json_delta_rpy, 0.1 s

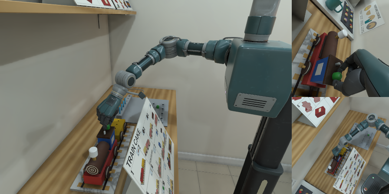R 561 111 160, 27 0 -96, 6 100 1, 8, tips 16 30 124, 16 62 126, 7 44 68, -10 41 61, -21 40 55. Base. Camera 191 674 615, 29 -86 -43, -94 -33 3

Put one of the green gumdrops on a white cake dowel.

{"arm": {"thumb": {"thumb_x": 0.0, "thumb_y": -2.1, "thumb_z": 0.0}, "index": {"index_x": -0.1, "index_y": 2.1, "index_z": 0.0}}}
